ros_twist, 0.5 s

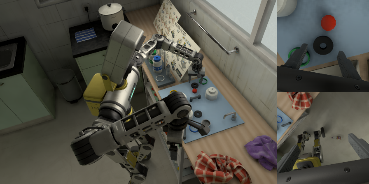R 368 -270 479, 0 0 -100, 0 -100 0, 110. L 401 463 56, 0 0 -100, -100 -2 0, 69. Base. Camera 412 -639 1158, -26 63 -74, 96 26 -12

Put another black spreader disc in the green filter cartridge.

right_twist: {linear: {x: 0.000, y: 0.000, z: 0.000}, angular: {x: 0.00, y: 0.00, z: 0.00}}
right_gripper: {position: 0.110}
left_twist: {linear: {x: 0.000, y: -0.001, z: -0.065}, angular: {x: 0.00, y: 0.00, z: 0.00}}
left_gripper: {position: 0.069}
cmd_vel: {linear: {x: 0.000, y: 0.000}, angular: {z: 0.000}}
